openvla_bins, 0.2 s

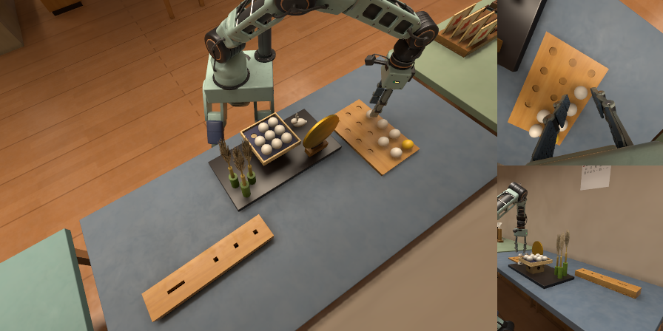R 458 -218 867, 6 47 88, 21 -87 45, 52. Base. Camera 772, -8 -47 -88

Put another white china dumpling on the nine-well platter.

128 128 129 128 128 128 96 128 128 128
